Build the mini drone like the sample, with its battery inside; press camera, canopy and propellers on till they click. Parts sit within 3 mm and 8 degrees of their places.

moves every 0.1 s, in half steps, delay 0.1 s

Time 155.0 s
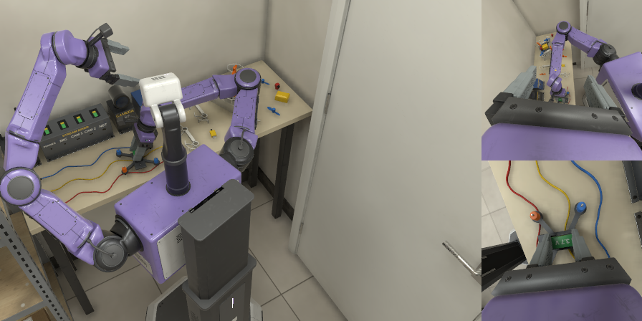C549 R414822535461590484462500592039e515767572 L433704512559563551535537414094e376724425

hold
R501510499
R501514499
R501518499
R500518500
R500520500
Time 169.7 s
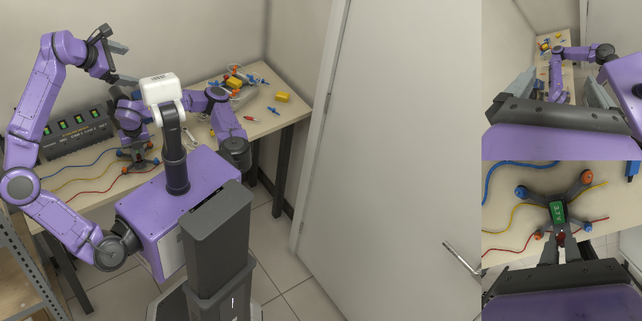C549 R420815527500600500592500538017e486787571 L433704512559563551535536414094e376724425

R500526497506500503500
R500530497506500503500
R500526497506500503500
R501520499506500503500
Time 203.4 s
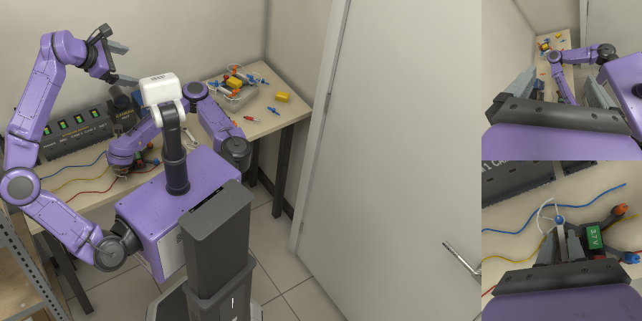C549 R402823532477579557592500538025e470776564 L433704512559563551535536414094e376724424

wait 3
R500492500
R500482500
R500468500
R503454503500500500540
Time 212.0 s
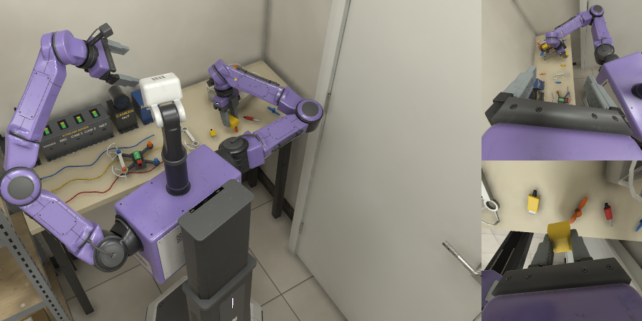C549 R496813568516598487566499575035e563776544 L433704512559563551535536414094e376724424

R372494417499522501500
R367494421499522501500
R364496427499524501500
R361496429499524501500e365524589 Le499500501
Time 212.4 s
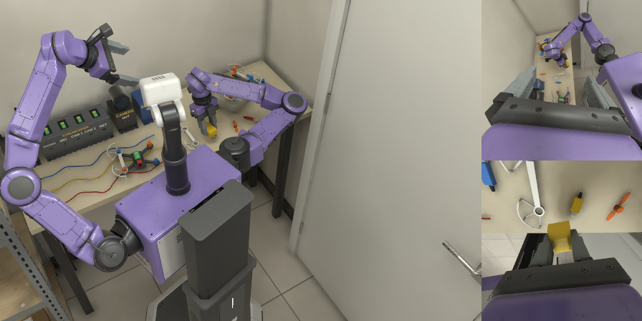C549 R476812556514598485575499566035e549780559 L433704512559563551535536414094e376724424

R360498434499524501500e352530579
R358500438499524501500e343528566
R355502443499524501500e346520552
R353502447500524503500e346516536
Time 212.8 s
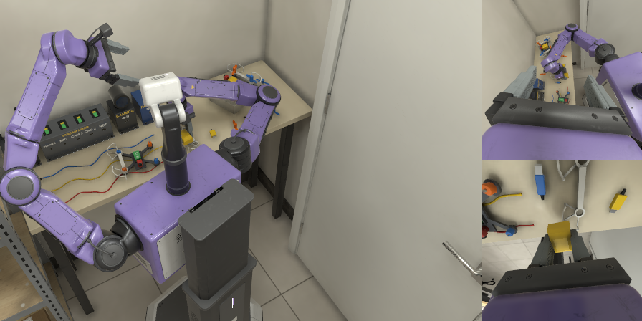C549 R454812546513598483583499556035e525784571 L433704512559563551535536414094e376724425

R353504450500524503500e342516521
R357506455501524501500e350520508
R364508459499522501500
R381510466499520501500
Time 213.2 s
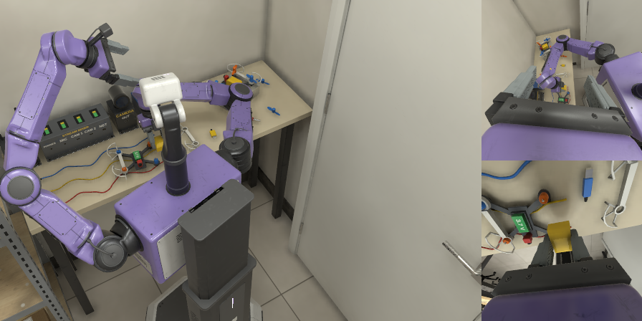C549 R432813539510598482589499545035e501786574 L433704512559563551535536414094e376724425

R401510472500516503500
R427508480501512501500
R450506487
hold
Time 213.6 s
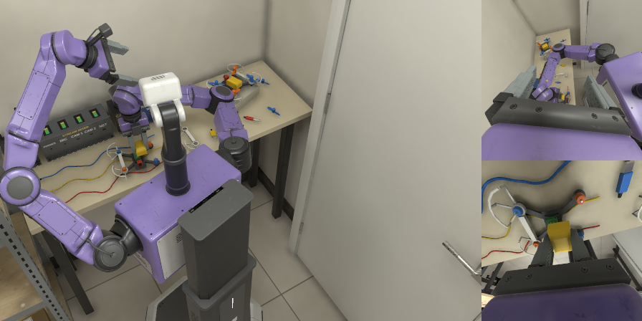C549 R418814535509598482592499538035e489787572 L433704512559563551535536414094e376724425

hold
R496500498
hold
hold
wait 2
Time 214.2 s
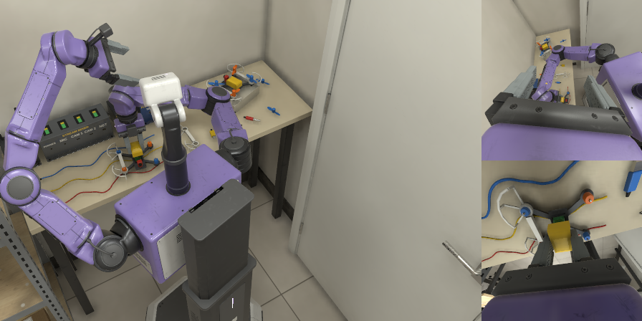C549 R417814535508598482592499538035e487787571 L433704512559563551535536414094e376724425

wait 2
R500508500
R500518500
R500530500
R500536500
R500534500
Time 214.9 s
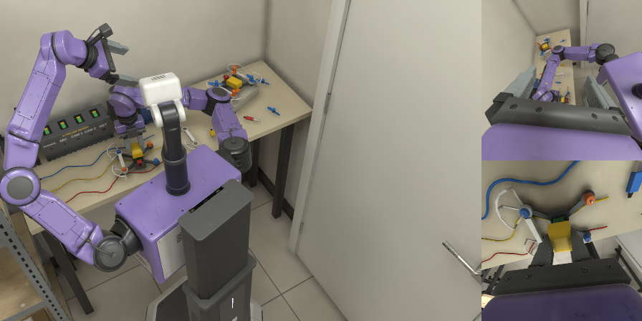C549 R417817535508598482592499538035e488789571 L433704512559563551535536414094e376724425

R500526500
R500518500
R500514500
R500514500
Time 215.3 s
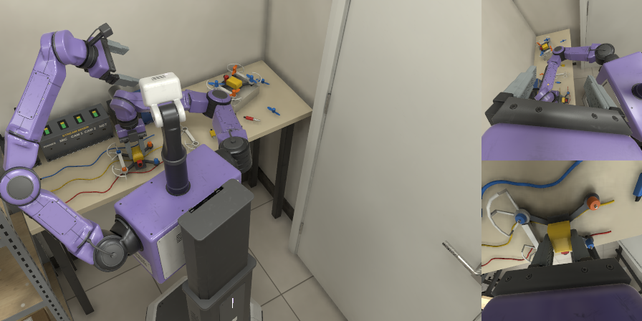C549 R417822535508598482592499538035e488792571 L433704512559563551535536414094e376724425

R500516500
R500514500
hold
hold
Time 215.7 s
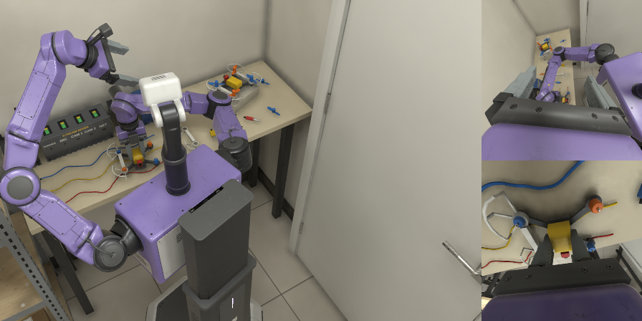C549 R416824535508598482592499538035e488793571 L433704512559563551535536414094e376724425

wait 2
R500508500
R500514500
R500518500
R500522500
hold
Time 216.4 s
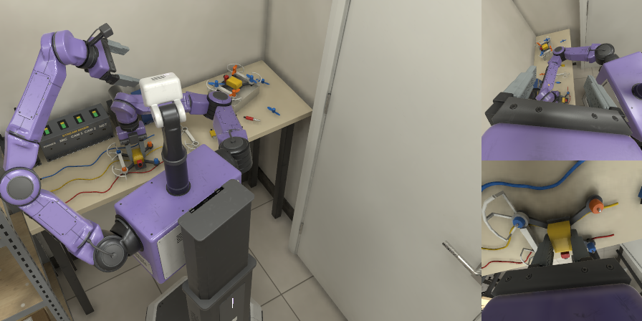C549 R416824535508598482593500538035e489793571 L433704511559563551535537414094e376724425

R500522500499500499500
hold
hold
R500510500
R501502499
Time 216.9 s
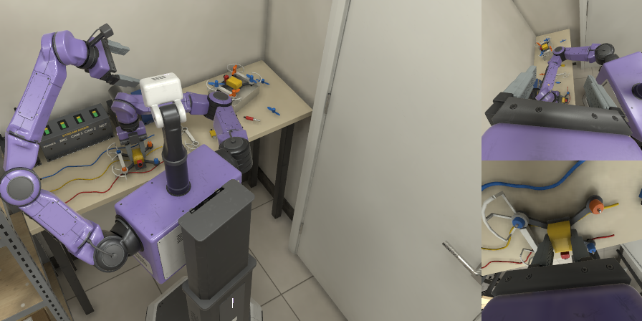C549 R416824535508598481593500538035e489793571 L433704511559563551535537414094e376724425

R501498499
R501498499500500500515
hold
hold
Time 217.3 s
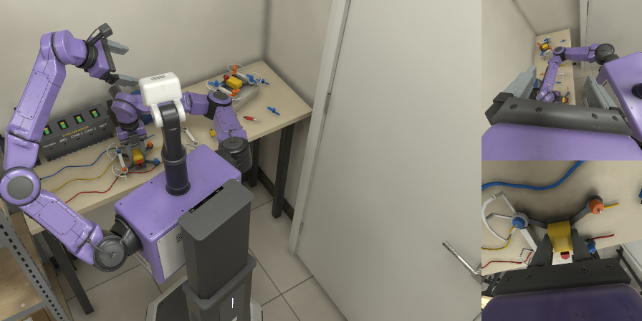C549 R417824535508598481593500538050e489793571 L433704512559563551535536414094e376724425

hold
R499500501
hold
hold
hold
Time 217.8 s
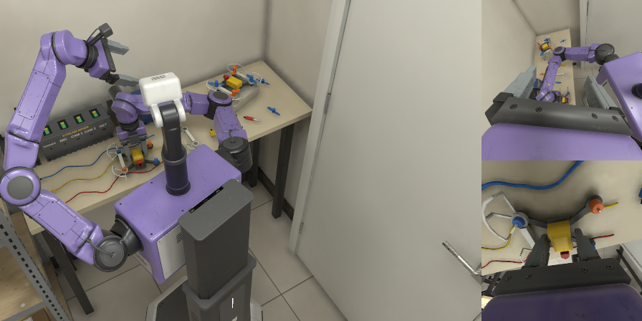C549 R416824535508598481593500538050e489793571 L433704512559563551535536414094e376724425

R500492500
R500484500
R500468500
R503456500501500499492
R519438512503498500500
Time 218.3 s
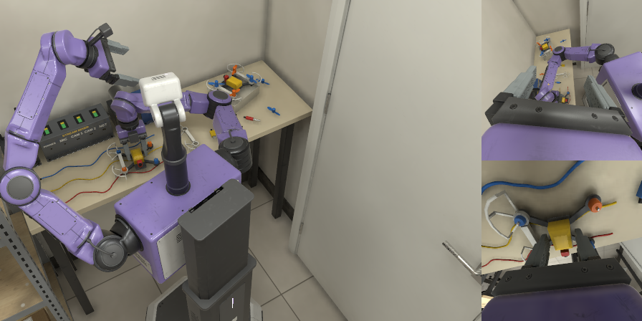C549 R416821535508598481593500538045e488791571 L433704512559563551535536414094e376724425

R540428526504496502500
R572432545508492503500
R595446562510490505500
R613468572513488505500e627474511
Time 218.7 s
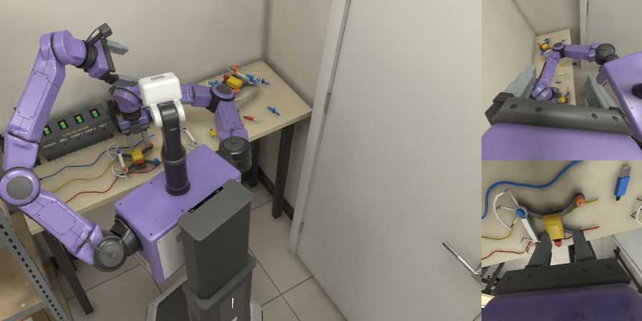C549 R423811539507598484592500540042e497783573 L433704512559563551535536414094e376724425

R621488578514486506500
R623508580514486506500
R621522578514486506500
R615536574513488505500
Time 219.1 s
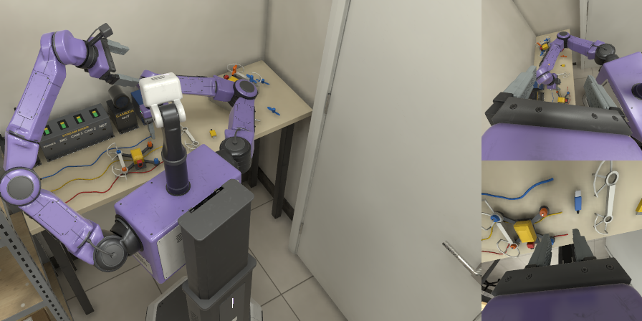C549 R442808551504600492588501547042e520781572 L433704512559563551535536414094e376724425

R606546568513488505500
R587550556511490503500
R568548544508492503500
R547540530
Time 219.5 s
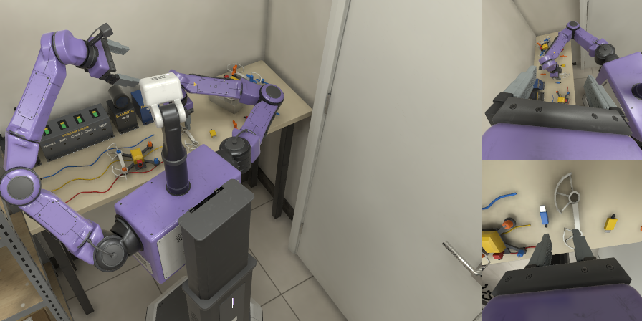C549 R458815562501600498585500552042e540781565 L433704512559563551535536414094e376724425

R529528520504496502500
R515516511
R507508505
hold
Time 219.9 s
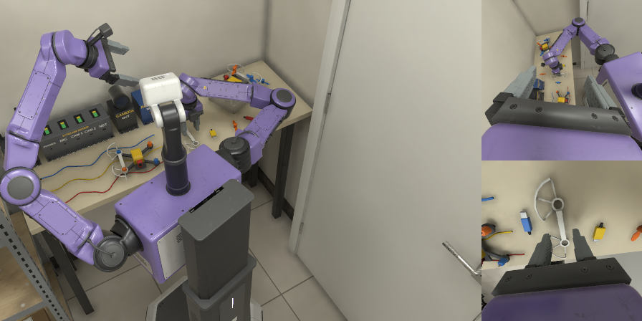C549 R463820565500600500584500554042e545781562 L433704512559563551535536414094e376724425

hold
hold
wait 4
R494510505500502500486
R490522509500504500500
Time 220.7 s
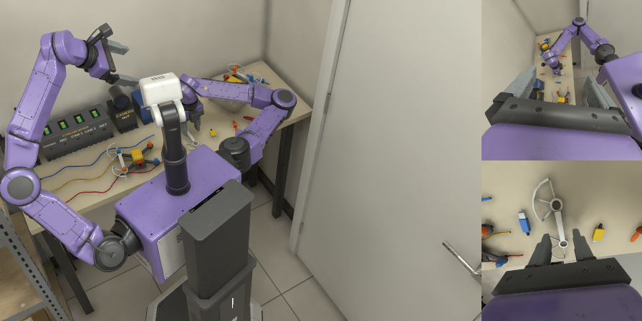C549 R463820565500600500584500554042e545781562 L433704512559563551535536414094e376724425

R490536509
R494546508500504500500
R498544504
R500536500
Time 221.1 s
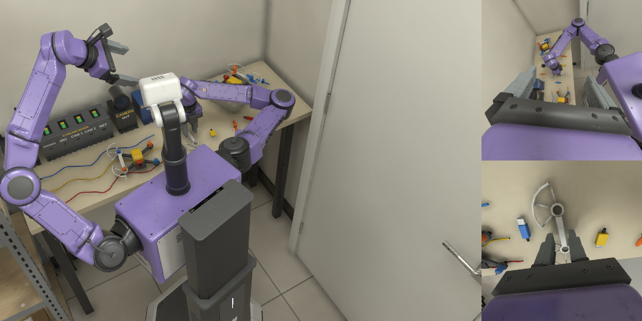C549 R462826567500600500585500552028e545782562 L433704512559563551535536414094e376724425

R501524499
R500512500500500500500
R500504500
hold
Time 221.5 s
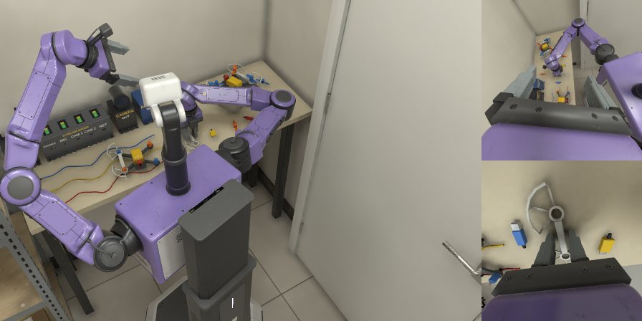C549 R462830567500600500585500552028e545783562 L433704512559563551535536414094e376724425

hold
R500500500500500500472
hold
hold
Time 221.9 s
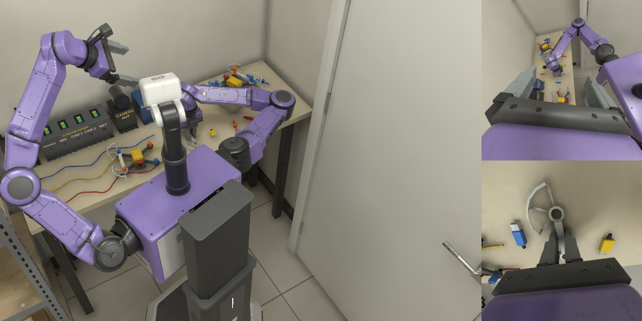C549 R462830567500600500585500552011e545783562 L433704512559563551535536414094e376724425

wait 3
R500484500
R500466500
R499436499500498500500
R497420497500494500500
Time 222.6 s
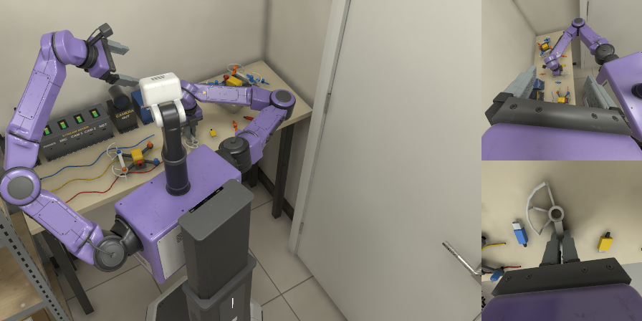C549 R462826567500600500585500552011e545782562 L433704512559563551535536414094e376724425

R492424494500480500500
R486444488500466500500
R482466487500454500500
R481482485500450500500
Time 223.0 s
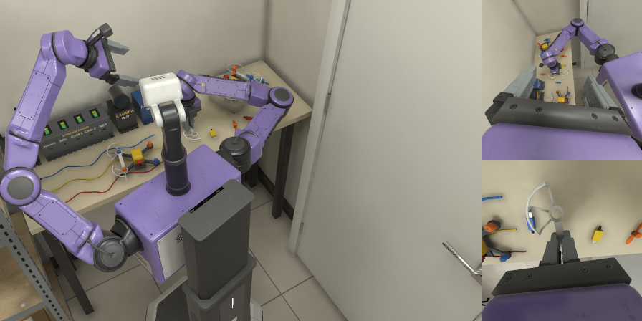C549 R460815565500600500577500564011e541780564 L433704512559563551535536414094e376724425

R481490485500448500500e474504516
R481492485500448500500
R479494484500448500500
R479494484500448500500
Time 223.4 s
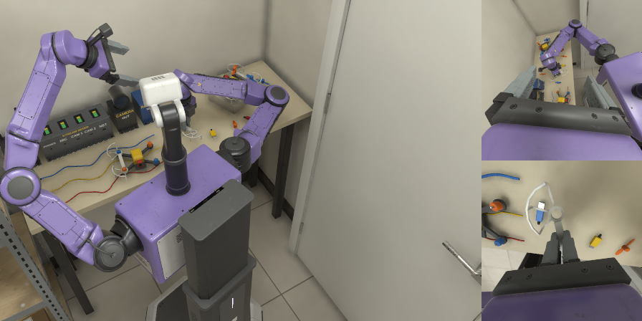C549 R457814563500600501556500583011e538781566 L433704512559563551535536414094e376724425

R479494484500448500500
R481494485500448500500
R481496485500448500500
R481498485500448500500
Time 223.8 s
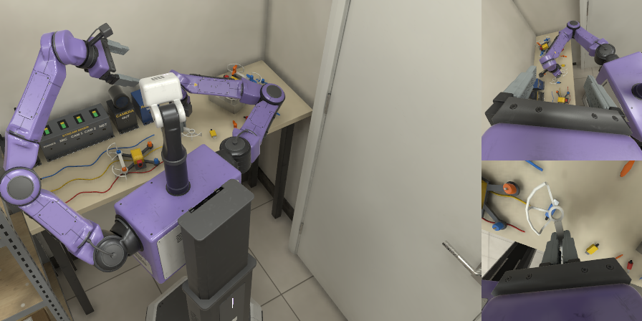C549 R454813561500600501530499595011e534780568 L433704512559563551535536414094e376724425

R479496484500448500500
R479496484500448500500
R479498484500448500500
R481498485499448501500
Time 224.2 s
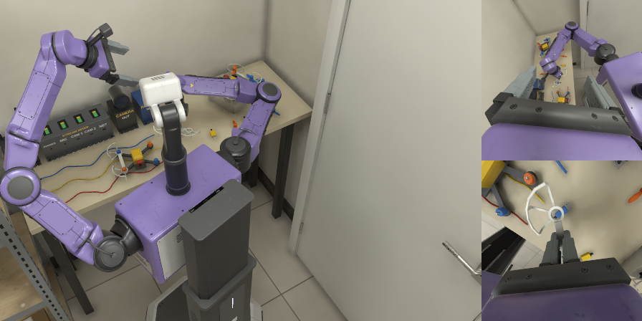C549 R451812558500600501501499600011e531779569 L433704512559563551535536414094e376724425

R481498485499448501500
R481498485500448500500
R479498484500448500500
R479498484500448500500e474498507
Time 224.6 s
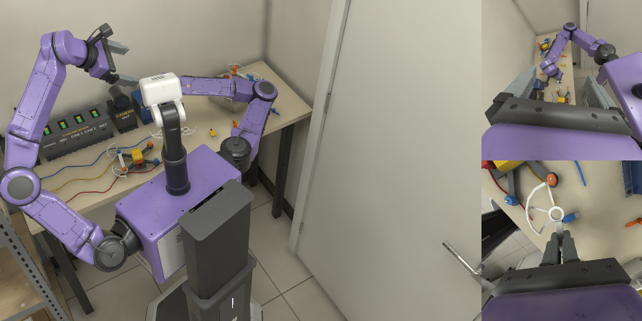C549 R447812556500600500473499596011e527778570 L433704512559563551535536414094e376724425

R479498484500448500500e477500508
R481498485500448500500e476498506
R481500485500448500500e476498506
R482500484500448500500
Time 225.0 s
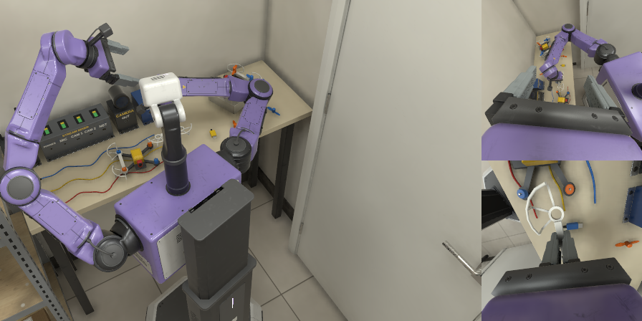C549 R444812553500600500447500585011e523778572 L433704512559563551535536414094e376724425

R481500485500448500500
R481500485500448500500
R481500485500448500500
R479500484500448500500
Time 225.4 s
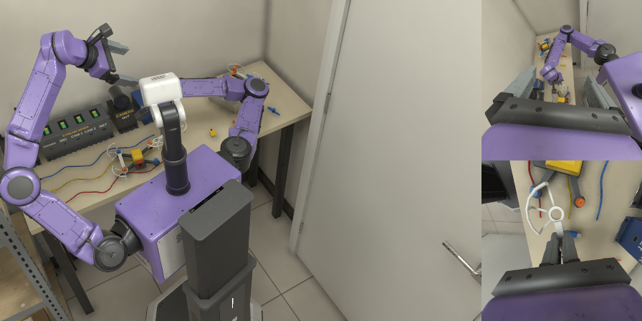C549 R441812551500600500425500566011e520777572 L433704512559563551535536414094e376724425

R481502482500448500500
R479502484500448500500
R481502485500448500500
R481502485500450500500
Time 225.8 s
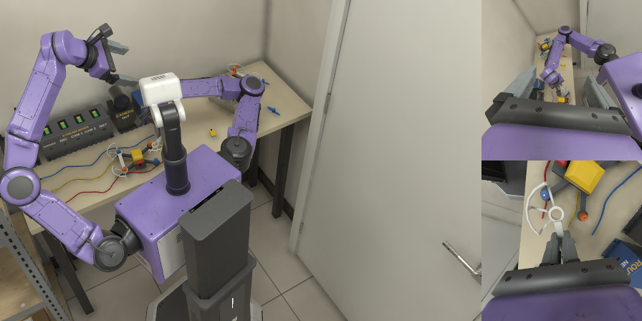C549 R438812548500600500409500542011e516776573 L433704512559563551535536414094e376724425

R481502485500450500500
R481504485500448500500
R481504485500448500500e474500502
R481504482500448500500
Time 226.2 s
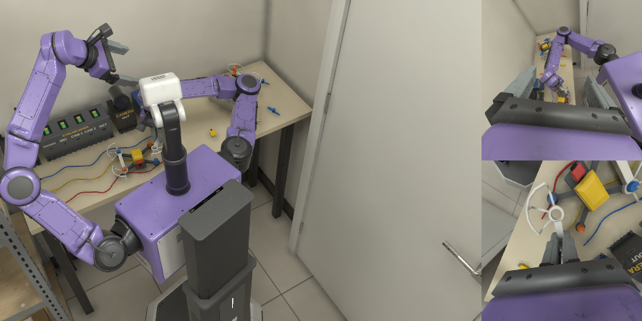C549 R435813546500600500401500515011e513774573 L433704512559563551535536414094e376724425

R479504484500448500500
R479506484500448500500
R481506485500450500500
R482508487499452501500
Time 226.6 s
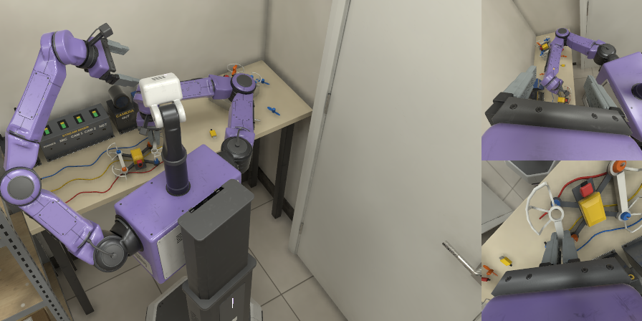C549 R432814543500600500401500486011e509774573 L433704512559563551535536414094e376724425

R486506488499458501500
R488506490500466500500
R492504491500476500500
R495502494500484500500
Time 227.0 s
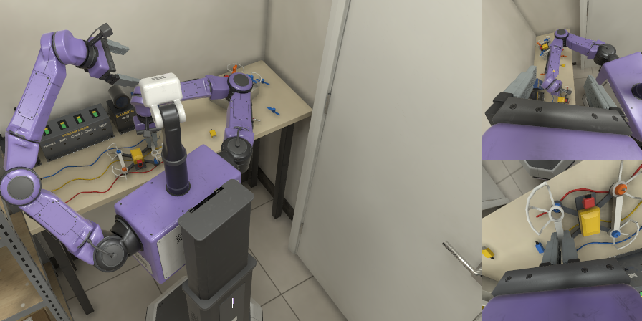C549 R430815542500600500406500466011e506773573 L433704512559563551535536414094e376724425

hold
R499500499500496500500
hold
hold
